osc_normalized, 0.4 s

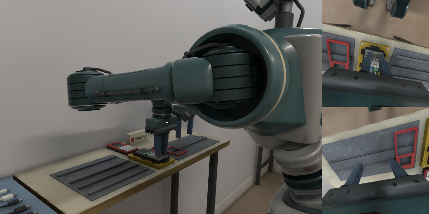R 424 -195 59, 0 0 -100, 0 100 0, 71. L 375 10 45, 0 0 -100, 0 100 0, 21. Base. Camera -149 642 341, 63 -76 -17, -76 -65 2

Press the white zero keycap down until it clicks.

[0.000, 0.000, 0.000, 0.000, 0.000, 0.000, -0.29, -0.002, 0.050, -0.064, 0.000, 0.000, 0.000, 0.62, 0.000, 0.000, 0.000]
